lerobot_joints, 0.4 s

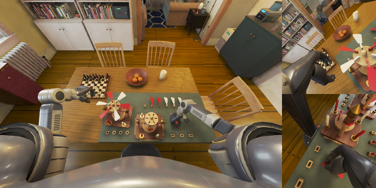R joints 69 46 -116 68 69 -69 -66, 292 -300 71, -35 -43 -83, -1 89 -46, 1, tips 15 37 124, 23 53 126, 5 54 125, -10 40 58, -21 40 52. L joints 100 34 -81 112 45 -77 -14, 414 340 318, 0 0 -100, -98 18 0, 36, tips 15 -21 125, 24 -72 126, 6 -72 125, -10 -40 66, -21 -39 60. Torso joints 775. Base. Head 0 58. Camera 102 0 871, 53 0 -85, 0 -100 0
{"right_j1.pos": 68.8, "right_j2.pos": 46.4, "right_j3.pos": -115.6, "right_j4.pos": 68.2, "right_j5.pos": 68.9, "right_j6.pos": -69.4, "right_j7.pos": -66.0, "right_grip.pos": 1, "right_thumb_x.pos": 14.9, "right_thumb_y.pos": 37.4, "right_thumb_z.pos": 124.3, "right_index_x.pos": 23.1, "right_index_y.pos": 52.9, "right_index_z.pos": 125.9, "right_middle_x.pos": 5.4, "right_middle_y.pos": 53.9, "right_middle_z.pos": 125.0, "right_ring_x.pos": -10.0, "right_ring_y.pos": 39.5, "right_ring_z.pos": 57.8, "right_little_x.pos": -21.2, "right_little_y.pos": 39.7, "right_little_z.pos": 52.4, "left_j1.pos": 99.5, "left_j2.pos": 33.6, "left_j3.pos": -80.9, "left_j4.pos": 111.9, "left_j5.pos": 45.4, "left_j6.pos": -77.3, "left_j7.pos": -13.7, "left_grip.pos": 38, "left_thumb_x.pos": 15.0, "left_thumb_y.pos": -21.0, "left_thumb_z.pos": 124.6, "left_index_x.pos": 24.3, "left_index_y.pos": -72.2, "left_index_z.pos": 125.5, "left_middle_x.pos": 5.9, "left_middle_y.pos": -72.0, "left_middle_z.pos": 125.4, "left_ring_x.pos": -9.6, "left_ring_y.pos": -40.1, "left_ring_z.pos": 65.7, "left_little_x.pos": -21.0, "left_little_y.pos": -39.5, "left_little_z.pos": 59.5, "t1.pos": 774.7, "forward.pos": 0.0, "left.pos": 0.0, "turn_left.pos": 0.0, "pan.pos": 0.0, "tilt.pos": 58.0}

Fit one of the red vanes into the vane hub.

{"right_j1.pos": 69.2, "right_j2.pos": 46.9, "right_j3.pos": -115.5, "right_j4.pos": 69.4, "right_j5.pos": 69.0, "right_j6.pos": -70.3, "right_j7.pos": -65.4, "right_grip.pos": 0, "right_thumb_x.pos": 17.2, "right_thumb_y.pos": 54.6, "right_thumb_z.pos": 118.1, "right_index_x.pos": 21.0, "right_index_y.pos": 42.8, "right_index_z.pos": 121.9, "right_middle_x.pos": 5.2, "right_middle_y.pos": 47.2, "right_middle_z.pos": 121.6, "right_ring_x.pos": -9.8, "right_ring_y.pos": 41.2, "right_ring_z.pos": 56.3, "right_little_x.pos": -21.4, "right_little_y.pos": 41.5, "right_little_z.pos": 50.9, "left_j1.pos": 99.5, "left_j2.pos": 33.6, "left_j3.pos": -80.9, "left_j4.pos": 112.0, "left_j5.pos": 45.4, "left_j6.pos": -77.3, "left_j7.pos": -13.7, "left_grip.pos": 38, "left_thumb_x.pos": 15.0, "left_thumb_y.pos": -21.1, "left_thumb_z.pos": 124.6, "left_index_x.pos": 24.2, "left_index_y.pos": -72.2, "left_index_z.pos": 125.5, "left_middle_x.pos": 5.9, "left_middle_y.pos": -72.1, "left_middle_z.pos": 125.4, "left_ring_x.pos": -9.6, "left_ring_y.pos": -40.1, "left_ring_z.pos": 65.7, "left_little_x.pos": -21.7, "left_little_y.pos": -39.5, "left_little_z.pos": 59.1, "t1.pos": 774.7, "forward.pos": 0.0, "left.pos": 0.0, "turn_left.pos": 0.0, "pan.pos": 0.0, "tilt.pos": 58.0}
